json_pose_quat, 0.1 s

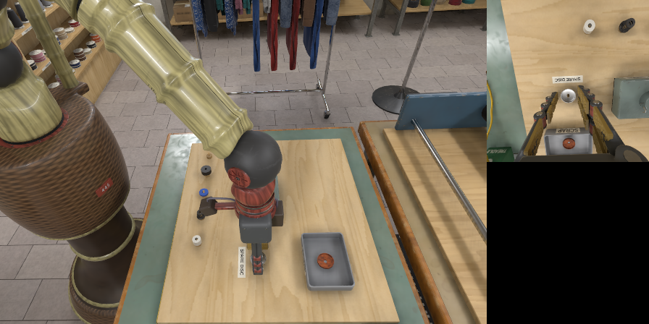R 728 -57 43, 0 0 -100, -42 91 0, 44. Camera 864 -331 623, -34 62 -71, 90 43 -6
{"arm": {"position": [0.728, -0.057, 0.043], "rotation": [0.000, -0.213, 0.977, 0.000], "gripper": 0.044}}

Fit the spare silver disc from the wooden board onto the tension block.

{"arm": {"position": [0.728, -0.057, 0.042], "rotation": [0.002, -0.213, 0.977, 0.000], "gripper": 0.025}}
